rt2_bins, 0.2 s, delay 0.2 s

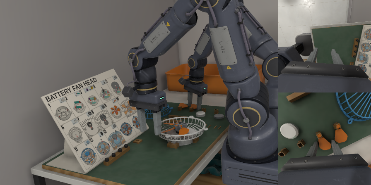R 501 -381 36, 16 -5 -99, 93 -32 17, 47. L 342 260 184, 0 0 -100, 99 -15 0, 47. Base. Camera -223 1109 590, 55 -79 -27, -83 -54 -11

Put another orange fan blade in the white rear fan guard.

0 128 128 130 128 128 128 186 128 128 128 128 128 128 146 128 128 128
